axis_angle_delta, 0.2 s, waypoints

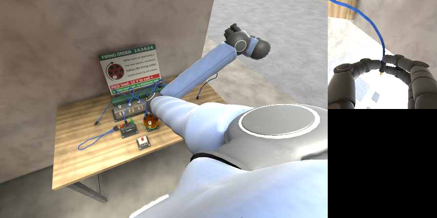R 532 -852 530, 80 -54 -26, 48 31 82, 4, tips 0 -14 157, 15 10 160, -15 16 160. Base. Head -38 50. Camera 117 -56 899, 50 -40 -77, -62 -78 0

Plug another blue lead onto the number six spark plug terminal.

position: 1.8 -1.6 0.7; rotation: 0.51 -0.82 -0.25 5.2; gripper: 0.0; thumb: 0.0 1.4 -0.9; index: 0.0 -1.3 -0.8; middle: 0.0 -1.5 -0.8
base: 0.0 0.0 0.0
